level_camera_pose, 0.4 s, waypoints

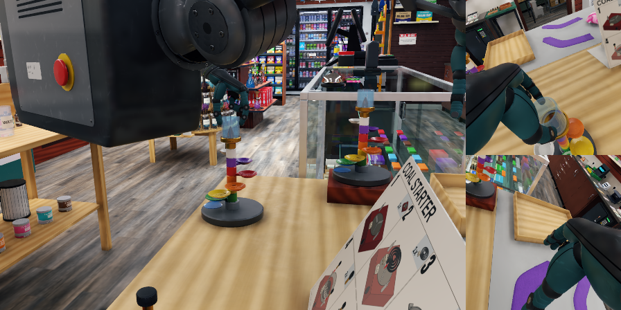R 371 97 658, 0 100 0, 70 0 71, 96, tips 15 -12 123, 21 106 124, 4 106 125, -13 107 122. L -8 179 1056, -7 96 -28, -97 0 25, 26, tips 15 -18 124, 15 -75 125, 7 -44 65, -10 -42 58. Base. Camera 437, -1 25 97, 100 2 0
R593524415500600500570500571096t500500500i500500500m500500500r500500500 L498545514493596472403500525026t500500500i500500500m500500500r500500500 B500500500

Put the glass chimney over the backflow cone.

L498546513495598482403500525011t501494499i501506499r500501501
